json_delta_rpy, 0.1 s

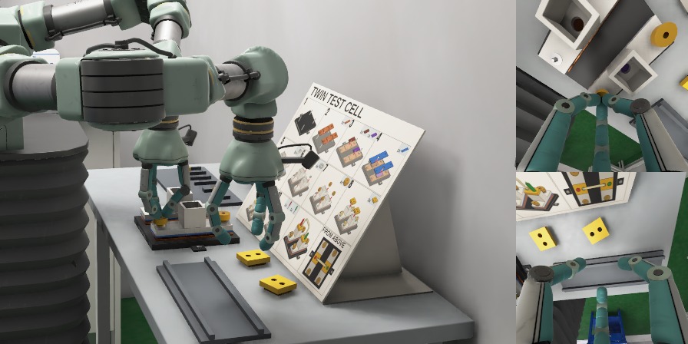R 411 -379 100, 0 1 -100, -61 -79 -1, 55, tips 0 -35 146, 31 17 147, -31 18 147. L 331 -126 63, 0 0 -100, 94 -33 0, 4, tips 0 9 146, 8 -6 146, -8 -5 146. Base. Camera 10 -1537 535, 32 91 -27, 95 -32 4

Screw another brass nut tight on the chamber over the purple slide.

{"right": {"grip": 0.39}, "left": {"rotation": {"roll": -0.1, "pitch": 0.1, "yaw": -12.7}, "grip": 0.06, "thumb": {"thumb_x": 0.0, "thumb_y": 1.3, "thumb_z": 0.9}, "index": {"index_x": 0.9, "index_y": 0.6, "index_z": 0.8}}}
